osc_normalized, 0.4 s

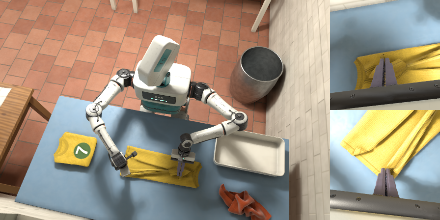R 562 -121 39, 0 0 -100, 81 58 0, 2. L 532 201 79, 53 1 -85, 0 -100 -1, 4. Base. Camera 785 152 1536, -40 -7 -91, -19 98 1

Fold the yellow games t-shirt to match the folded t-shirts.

[0.085, 0.000, 0.082, -0.002, 0.004, -0.344, 0.99, 0.273, -0.003, 0.221, -0.003, 0.082, 0.000, 0.98, 0.000, 0.000, 0.000]
